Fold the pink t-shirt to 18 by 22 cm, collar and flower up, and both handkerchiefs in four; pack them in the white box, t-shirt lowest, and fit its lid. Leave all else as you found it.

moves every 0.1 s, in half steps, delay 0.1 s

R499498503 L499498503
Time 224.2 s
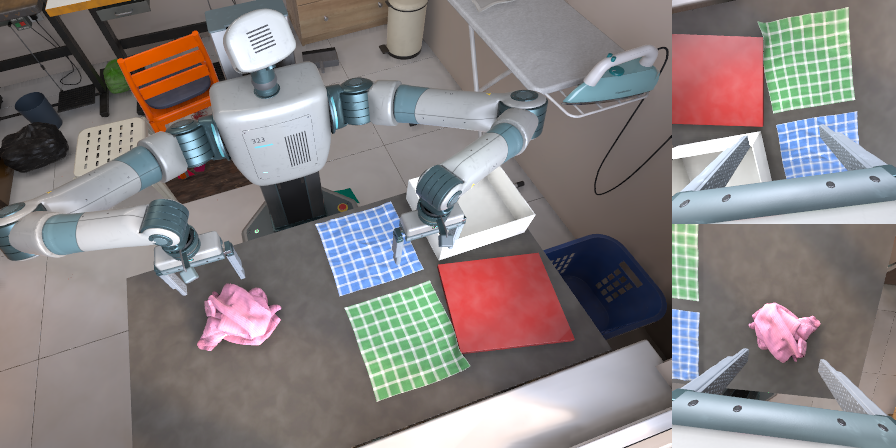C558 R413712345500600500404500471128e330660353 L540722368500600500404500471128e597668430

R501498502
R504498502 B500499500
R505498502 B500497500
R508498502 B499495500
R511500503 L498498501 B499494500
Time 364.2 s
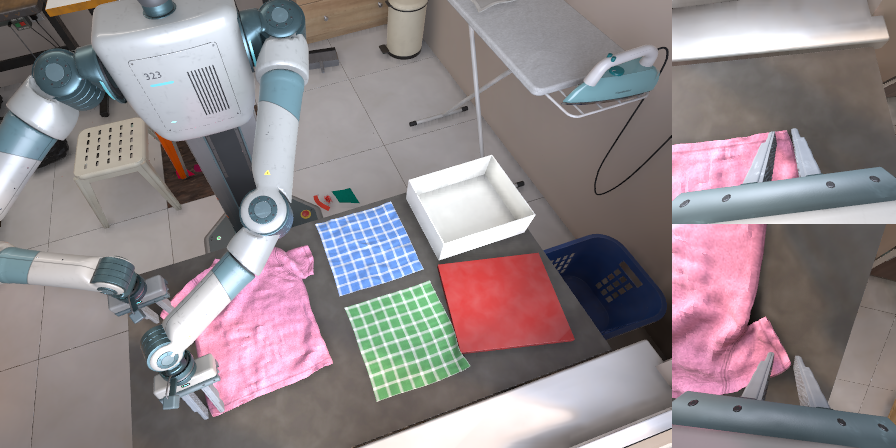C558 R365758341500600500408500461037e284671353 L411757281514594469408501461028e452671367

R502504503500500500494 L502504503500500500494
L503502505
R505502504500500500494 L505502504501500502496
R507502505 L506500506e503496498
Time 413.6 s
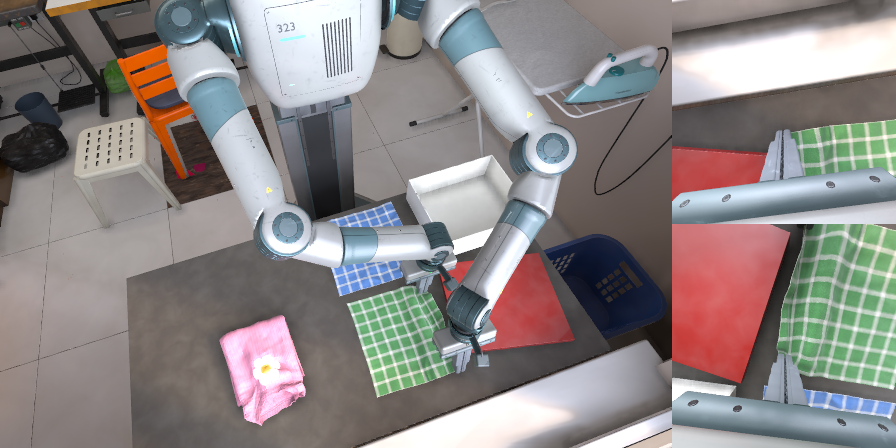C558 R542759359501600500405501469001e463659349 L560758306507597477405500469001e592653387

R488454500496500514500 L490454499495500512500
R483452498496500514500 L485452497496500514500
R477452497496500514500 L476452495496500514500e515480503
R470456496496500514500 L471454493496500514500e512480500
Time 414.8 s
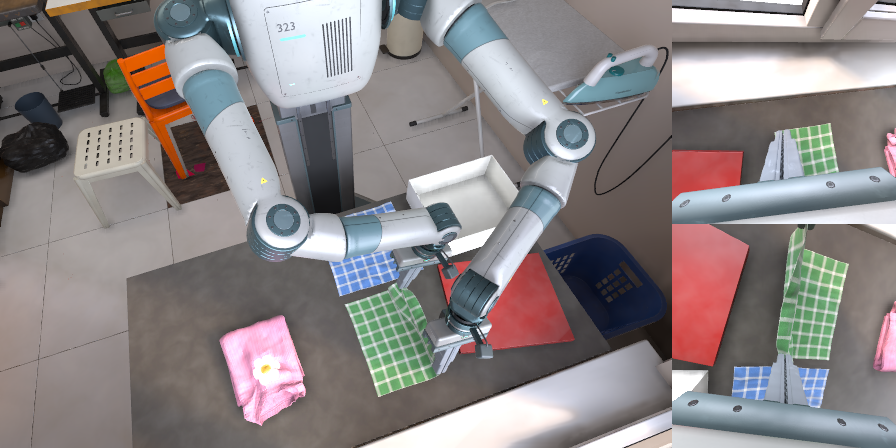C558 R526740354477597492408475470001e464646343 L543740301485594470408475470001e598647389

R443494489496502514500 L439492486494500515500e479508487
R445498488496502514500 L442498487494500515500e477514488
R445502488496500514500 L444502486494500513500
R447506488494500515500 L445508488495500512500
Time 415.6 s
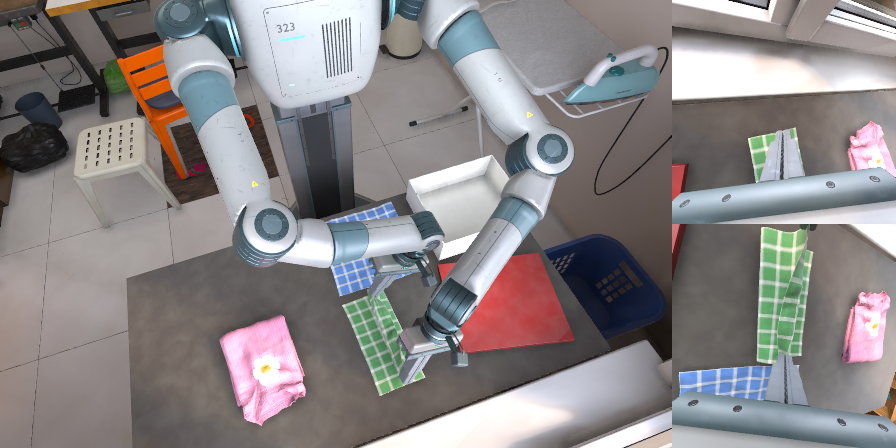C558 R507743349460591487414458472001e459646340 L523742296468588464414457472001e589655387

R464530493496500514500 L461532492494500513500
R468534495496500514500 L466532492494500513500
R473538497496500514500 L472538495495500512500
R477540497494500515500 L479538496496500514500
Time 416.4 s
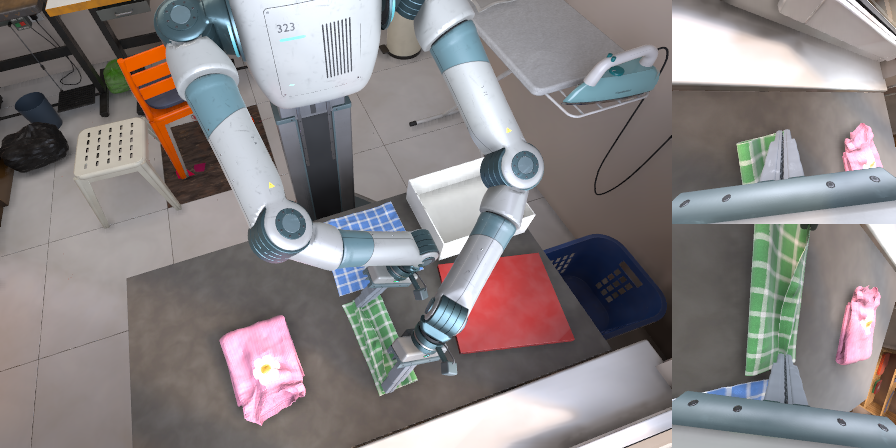C558 R499756347446583483421444475001e464654346 L515755293456580460421444474001e582666389

L498500501498500501500
L498498501
R498498501
hold
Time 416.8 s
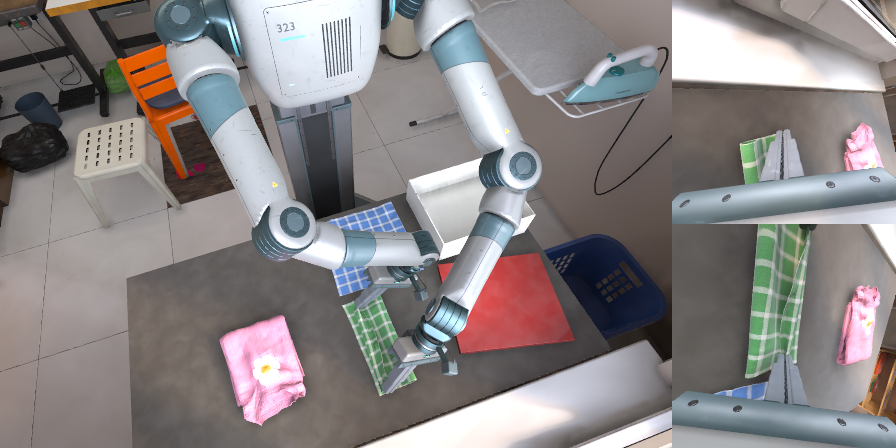C558 R499757347445582482422443475001e465655347 L515756293455580460422443475001e581667390

hold
R498500501506500485500 L497496502502500487500
R497500502509500472500 L497496502502500476500
R495498498512500464500e408488455 L497496502504500466500
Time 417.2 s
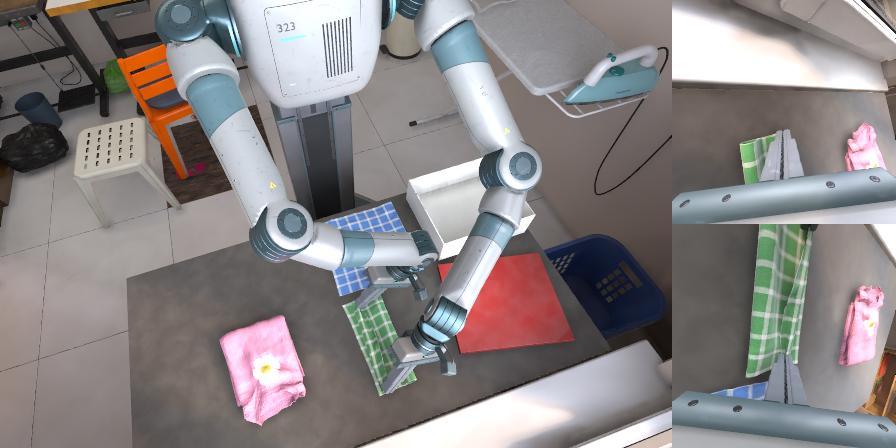C558 R499757347452586484418449474001e460654344 L515756294460582460419448474001e580665388

R494498501513500463500 L497496502503500464500
R497498502512500461500 L499496503503498464500
R498498501512500461500 L501496502502498462500
R498498501512500461500 L502498503502500462500
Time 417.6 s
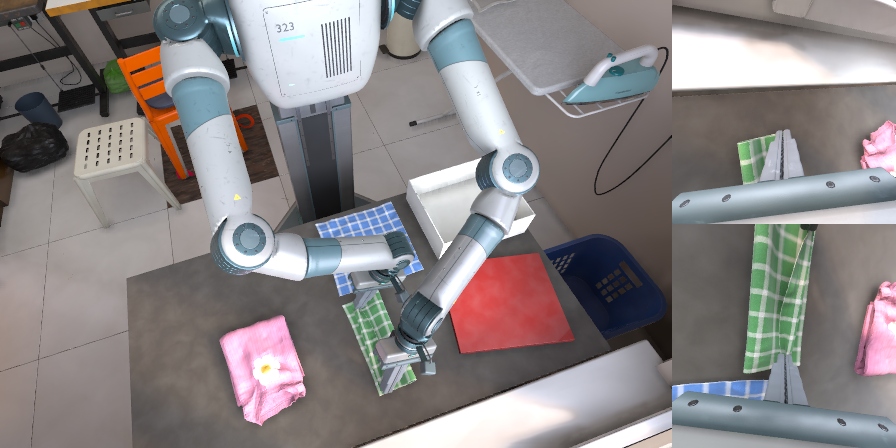C558 R498757347471595490410469471001e447653339 L515756294476589462410465473001e577662384

R498498501514500460500 L501496502502500462500
R497500502515500462500 L501496502503498464500
R498500501514500460500 L501496502504498463500e435482466
R498500504512500461500 L498496501504500463500
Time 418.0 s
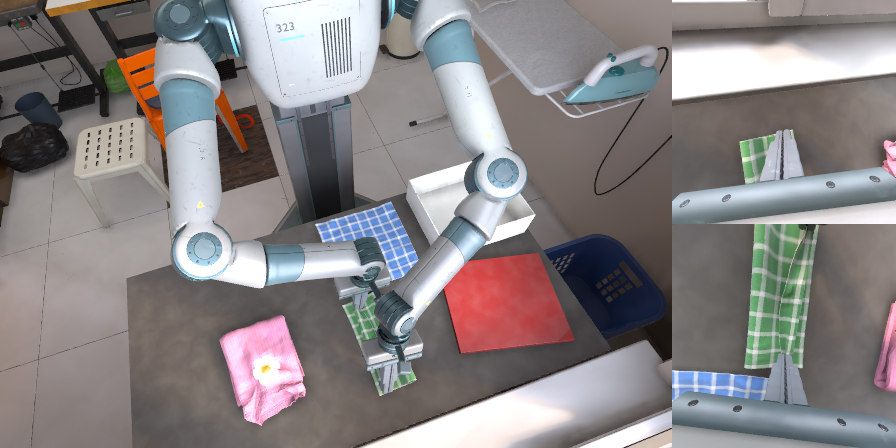C558 R498757347494600498405494469001e429652335 L515756294497593463405486472001e569659378

R498498504512500461500 L501496502504500463500
R497500502512500461500 L501498502502500462500
R498500501514502460500 L503496501502498462500
R499500503515500462500 L501496502502500462500
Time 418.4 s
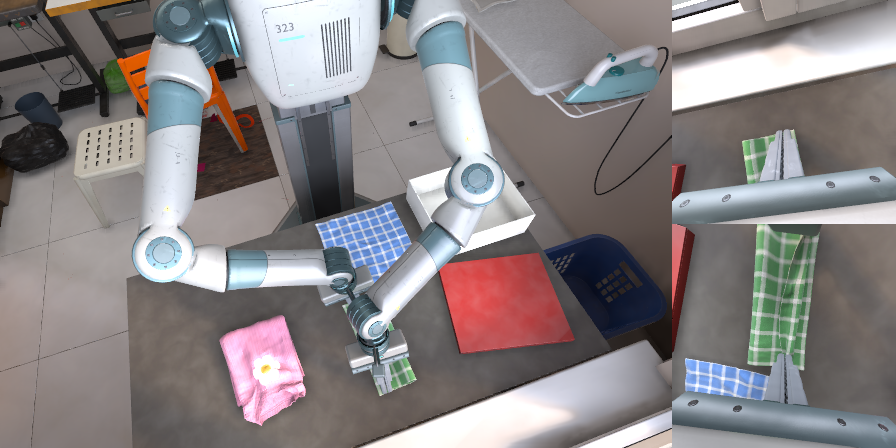C558 R498756347518598506407519469001e411654336 L515756294518592465404508472001e557656373

R499500503512500461500 L502496503503498464500
R499500503512500461500 L502496503503500464500
R499500503512500461500 L502496503503500464500
R499500503512500461500 L501496502502500462500
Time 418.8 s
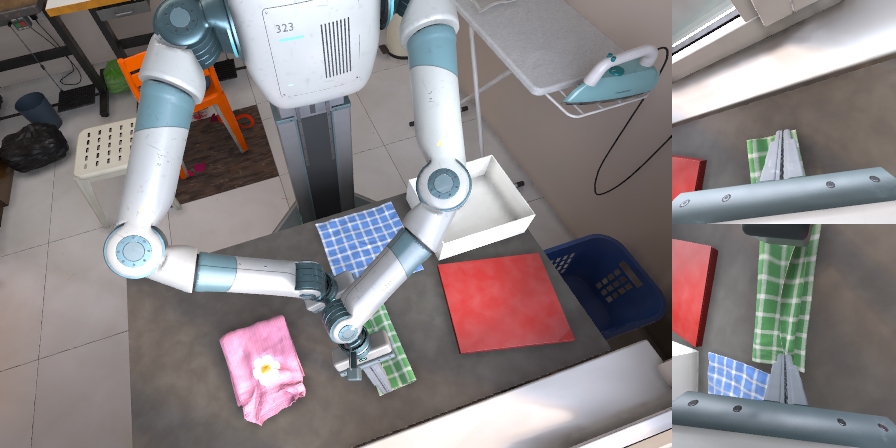C558 R498756347541590514414544472001e396657340 L515756294538586467409530472001e543657371

R499498503512500464500 L502496503501498465500
R500498500509502474500 L502496503501500477500
R501498502 L502494503500500488500
hold
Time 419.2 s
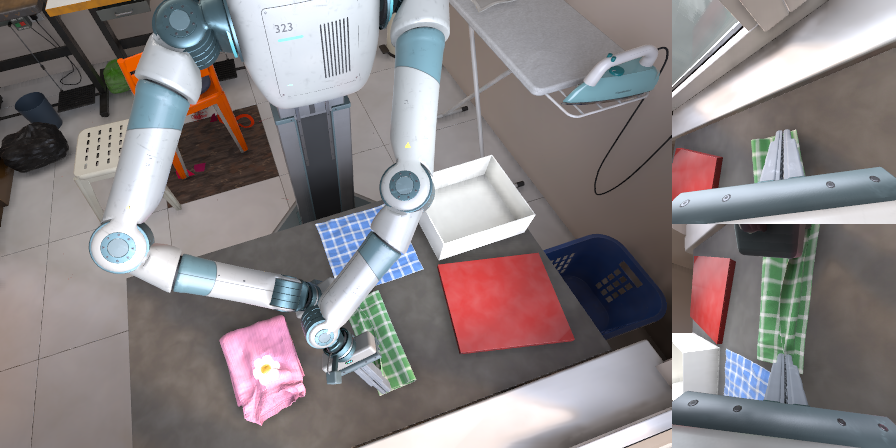C558 R497756347559579519425562476001e386660345 L515755294554578468416547473001e525660373

L504498502
hold
hold
hold
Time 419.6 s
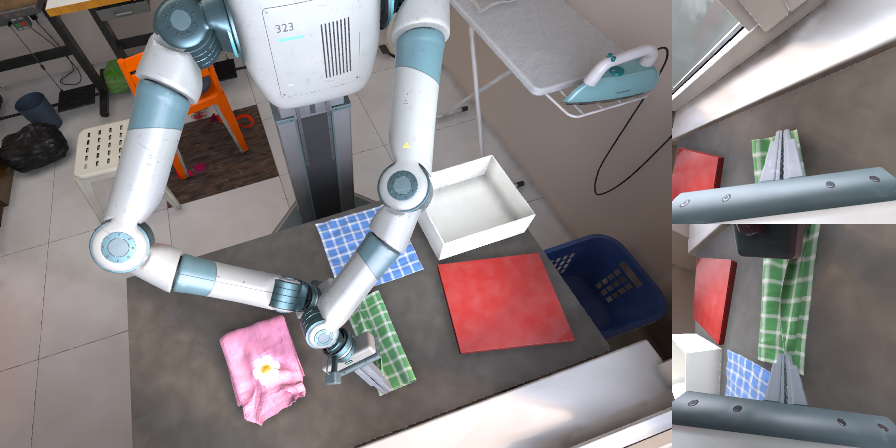C558 R498756347559579519425562476001e386660345 L515755294554578468416547473001e525660373

hold
L504498502
L505498504
hold
hold
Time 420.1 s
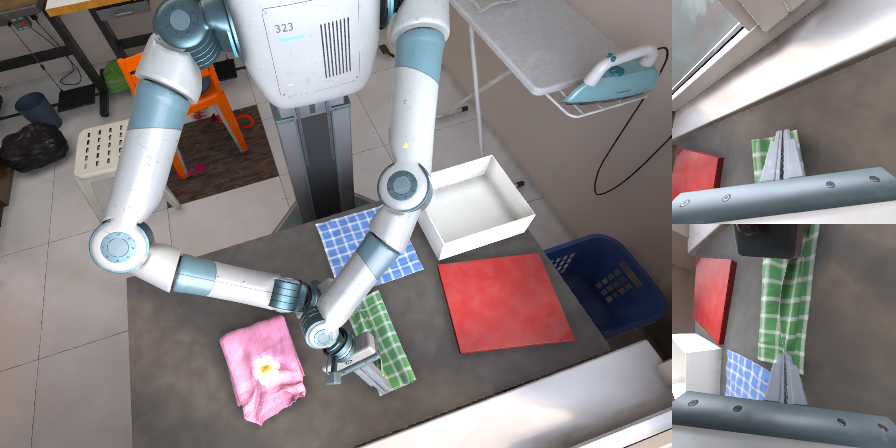C558 R498756347559579519425562476001e386660345 L515756294554578468416547473001e525660373

hold
R501498502500500500510 L504496502500500500510
R501496502500500500513 L504494502500500500513
R498496501
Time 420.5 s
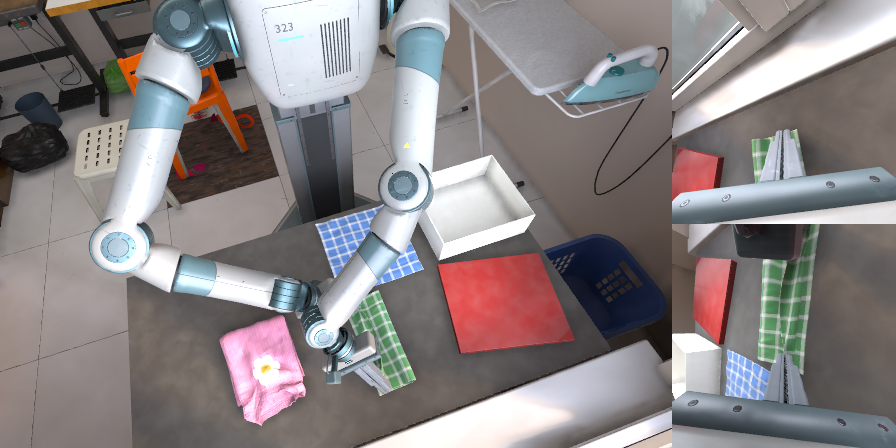C558 R498756347559578519425562476011e386660345 L515756294554578468416547473010e525660373

R498496501500500500508 L501494502500500500507
R499494503 L499494503
R499496503 L499494503
hold
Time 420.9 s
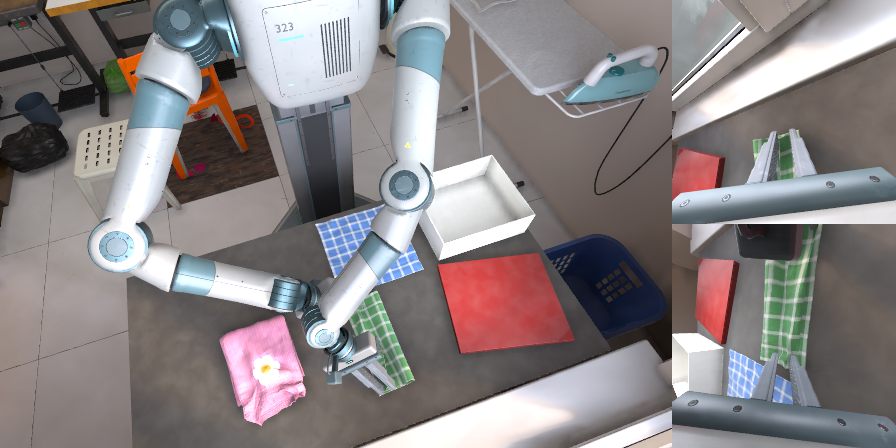C558 R498755347559578519425562476022e385659345 L515755294554578468416547473021e526659372

R498496501 L500494504
R492484498 L494484510e499488494
R482472496 L486472515
R478464494 L479464516
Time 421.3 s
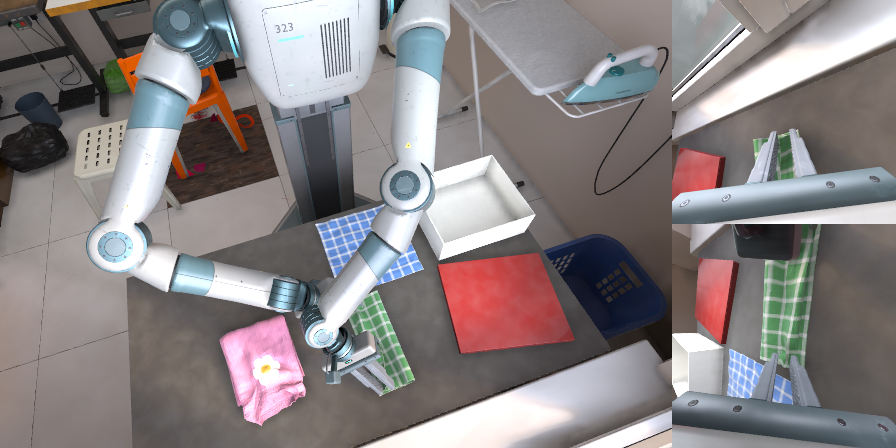C558 R496754346559578519425562476022e383658345 L515753294554578468416547473021e527657371

R476462495 L479462516
R476462490 L486462515
R480462489498500501500 L493464516
R481464479497508506500e487466489 L499468514501508506500
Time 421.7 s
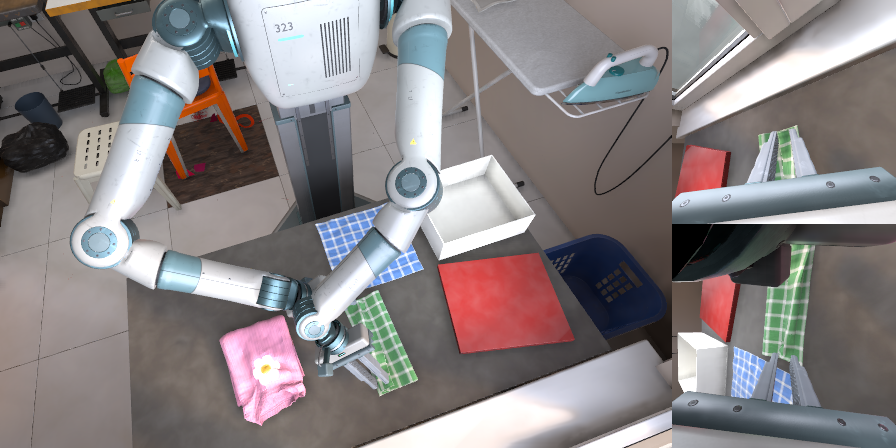C558 R493748345559578519425562476022e379654345 L511748296554578469416547472021e529654370

R482464473498514513500 L505472513503516514500
R485466469500520516500 L514474513504522519500
R487468468501522518500 L521474509503522521500
R487470468499524519500 L526476509503522521500
